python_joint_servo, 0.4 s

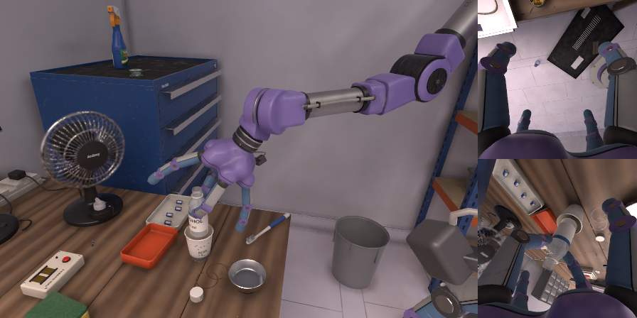R joints 34 0 53 3 -68 -44, 806 -316 755, 49 -22 -84, 38 92 -2, 36, tips 0 -27 178, 115 0 177, 0 28 178, -116 0 176. L joints 49 0 55 47 -131 138, 736 258 892, 0 0 -100, 0 -100 0, 195, tips 0 110 179, 110 0 179, 0 -110 179, -110 0 179. Camera 947 247 1132, -35 -84 -41, -93 38 2
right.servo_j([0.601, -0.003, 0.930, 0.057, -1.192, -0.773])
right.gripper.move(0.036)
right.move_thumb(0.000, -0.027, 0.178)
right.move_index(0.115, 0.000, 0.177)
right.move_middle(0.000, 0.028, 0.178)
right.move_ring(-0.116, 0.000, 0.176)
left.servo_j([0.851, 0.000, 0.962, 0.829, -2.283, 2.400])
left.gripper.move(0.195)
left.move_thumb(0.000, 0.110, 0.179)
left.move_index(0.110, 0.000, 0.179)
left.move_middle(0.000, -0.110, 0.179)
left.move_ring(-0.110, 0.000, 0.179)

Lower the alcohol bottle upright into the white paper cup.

right.servo_j([0.633, -0.003, 0.756, -0.030, -1.018, -0.775])
right.gripper.move(0.021)
right.move_thumb(0.000, -0.013, 0.171)
right.move_index(0.116, 0.000, 0.177)
right.move_middle(0.000, 0.007, 0.167)
